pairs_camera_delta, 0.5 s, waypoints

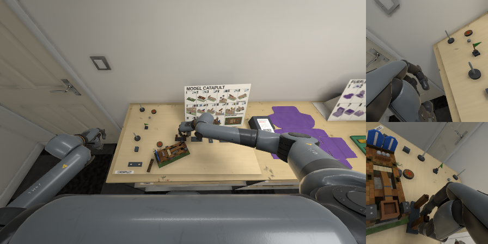R 9 85 797, -2 56 83, -94 -30 18, 2, tips 17 32 124, 24 58 126, 6 44 75, -13 40 67. L -421 105 640, 0 56 83, 27 80 -54, 10, tips 17 -28 108, 26 -65 109, 6 -44 75, -13 -40 66. Base. Head 0 56. Camera 773, 0 -56 -83

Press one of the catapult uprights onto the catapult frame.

R: position x=+0 y=-1 z=-2 grip=-2 thumb thumb_x=+2 thumb_y=+24 thumb_z=-9 index index_x=-2 index_y=-22 index_z=-11 middle middle_x=+0 middle_y=+0 middle_z=-5 ring ring_x=+0 ring_y=+0 ring_z=-5 | L: position x=+0 y=+0 z=+0 grip=+1 thumb thumb_x=+0 thumb_y=+1 thumb_z=+0 index index_x=+0 index_y=+0 index_z=+0 middle middle_x=+0 middle_y=+0 middle_z=-1 ring ring_x=+0 ring_y=+0 ring_z=+0 | base forward=+0 left=+0 turn_left=+0.0
